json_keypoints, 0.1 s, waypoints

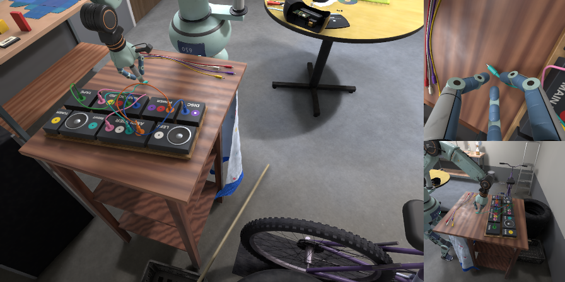R 481 -43 926, -27 6 -96, 94 -21 -28, 21, tips 0 -18 147, 16 10 147, -16 9 147. Base. Camera 1146 456 1478, -60 -21 -77, -27 96 -5
{"arm": {"points": [513.5, -49.3, 1041.3, 461.3, -38.2, 931.9, 499.9, -46.8, 920.3], "thumb": [0.0, -18.2, 146.9], "index": [16.5, 9.7, 147.1], "middle": [-15.9, 9.4, 146.6]}, "base": [0.0, 0.0, 0.000]}

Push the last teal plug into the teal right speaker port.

{"arm": {"points": [512.8, -49.0, 1033.3, 460.5, -38.0, 923.8, 499.8, -46.8, 912.2], "index": [16.7, 9.8, 146.4], "middle": [-15.8, 9.4, 146.7]}}
